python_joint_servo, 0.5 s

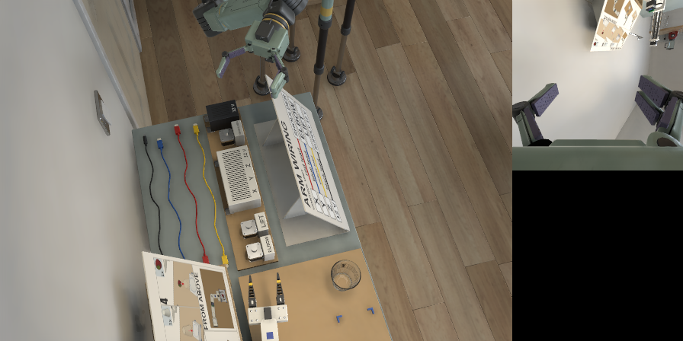R joints 4 101 -47 87 21 -89 51, 841 306 521, 98 16 -11, -15 99 7, 120. Torso joints 571. Base. Camera 1369 714 1504, -34 -25 -91, -55 83 -2
arm.servo_j([0.061, 1.756, -0.825, 1.522, 0.365, -1.555, 0.895])
arm.gripper.move(0.120)
torso.move(0.571)
base.move(0.000, 0.000, 0.000)

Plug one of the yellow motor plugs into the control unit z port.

arm.servo_j([0.444, 1.743, -1.003, 1.718, 0.745, -1.465, 0.524])
